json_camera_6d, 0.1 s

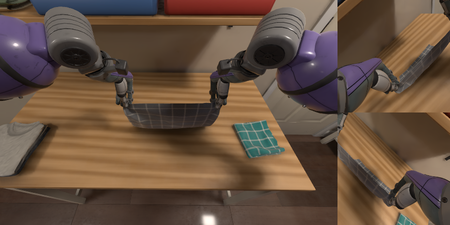R 148 -27 429, 5 78 62, -20 -60 77, 0, tips 15 40 124, 23 51 126, 3 46 125, -12 46 121. L -132 -28 429, -5 78 63, -21 61 -77, 0, tips 15 -45 125, 23 -54 127, 2 -47 125, -13 -47 122. Base. Head 0 52. Camera 1318, 0 -62 -78
{"right": {"position": [0.148, -0.027, 0.429], "rotation": [-0.979, 0.162, -0.127, -0.200, -0.603, 0.772], "gripper": 0.000, "thumb": [0.015, 0.040, 0.124], "index": [0.023, 0.051, 0.126], "middle": [0.003, 0.046, 0.125], "ring": [-0.012, 0.046, 0.121]}, "left": {"position": [-0.132, -0.028, 0.429], "rotation": [0.977, 0.167, -0.131, -0.207, 0.605, -0.769], "gripper": 0.000, "thumb": [0.015, -0.045, 0.125], "index": [0.023, -0.054, 0.127], "middle": [0.002, -0.047, 0.125], "ring": [-0.013, -0.047, 0.122]}, "base": [0.000, 0.000, 0.000], "head": [0.001, 0.899]}

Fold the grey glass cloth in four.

{"right": {"position": [0.148, -0.012, 0.428], "rotation": [-0.979, 0.162, -0.125, -0.197, -0.580, 0.791], "gripper": 0.000, "thumb": [0.019, 0.069, 0.110], "index": [0.019, 0.031, 0.116], "middle": [0.005, 0.038, 0.120], "ring": [-0.012, 0.047, 0.122]}, "left": {"position": [-0.132, -0.014, 0.430], "rotation": [0.977, 0.165, -0.133, -0.205, 0.580, -0.788], "gripper": 0.000, "thumb": [0.018, -0.073, 0.111], "index": [0.019, -0.033, 0.118], "middle": [0.004, -0.039, 0.121], "ring": [-0.013, -0.048, 0.122]}, "base": [0.000, 0.000, 0.000], "head": [0.000, 0.899]}
